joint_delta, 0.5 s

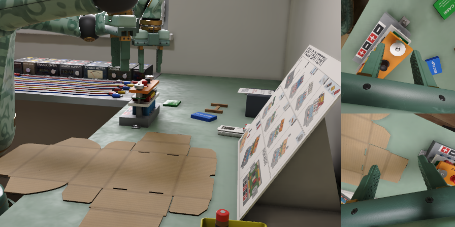R joints 116 37 -86 120 -115 117 37, 425 -126 197, 0 0 -100, -13 99 0, 64. L joints 89 21 -62 86 132 -144 -154, 563 110 146, 0 -1 -100, 100 0 0, 44. Torso joints 220. Base. Camera 240 -1140 352, 29 92 -26, 96 -29 3

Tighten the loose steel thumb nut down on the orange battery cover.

L624512439468605509589520 B500500500
